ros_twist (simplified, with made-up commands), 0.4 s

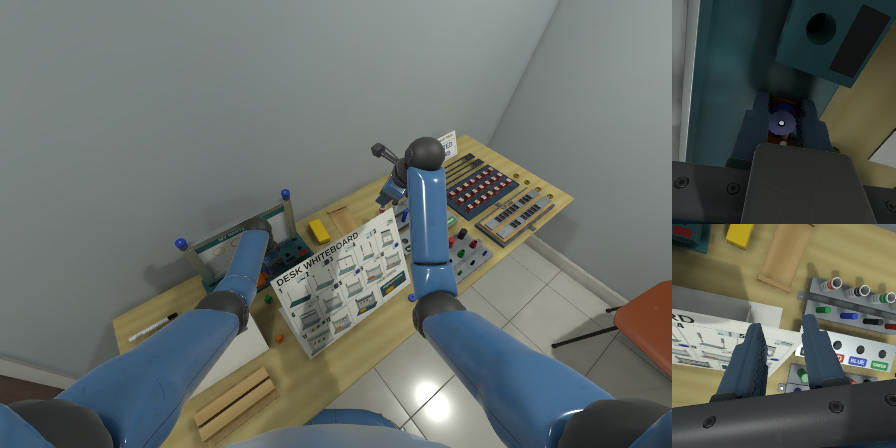R 659 -137 348, 38 20 -90, 82 -52 23, 33. L 607 226 38, 0 1 -100, -70 -71 0, 27. Base. Head 0 52. Camera 107 0 918, 62 0 -78, 0 -100 0

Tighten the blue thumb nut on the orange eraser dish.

right_twist: {linear: {x: 0.000, y: 0.000, z: 0.000}, angular: {x: 0.00, y: 0.00, z: 0.00}}
right_gripper: {position: 0.033}
left_twist: {linear: {x: -0.012, y: -0.005, z: 0.000}, angular: {x: 0.00, y: 0.01, z: -1.81}}
left_gripper: {position: 0.018}
cmd_vel: {linear: {x: 0.000, y: 0.000}, angular: {z: 0.000}}
head: {pan: 0.00, tilt: 0.00}
